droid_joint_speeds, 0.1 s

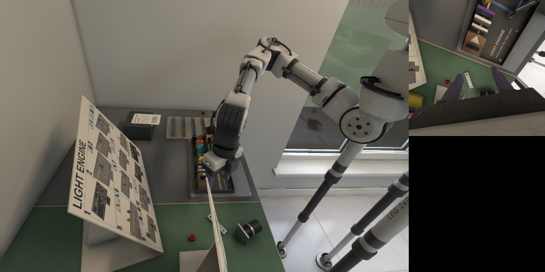R joints 41 105 -95 123 99 -77 120, 620 143 903, 1 1 -100, -64 -77 -1, 64. Torso joints 628. Base. Camera 636 575 1389, 8 -80 -60, -98 -17 10

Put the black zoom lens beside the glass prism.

[-0.30, -0.11, 0.08, 0.19, -0.07, -0.07, -1.31, 0.42, 0.001, 0.000, 0.000, 0.00]
